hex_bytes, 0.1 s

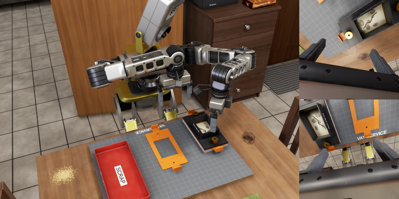R 68 779 1033, 0 100 0, -95 0 -31, 110. L 224 803 926, 0 100 0, 40 0 92, 110. Base. Camera 968, -3 60 80, 100 5 0

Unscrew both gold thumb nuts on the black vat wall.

7FA7DE8138008008390007FF80080E7FB7FC834000800800800
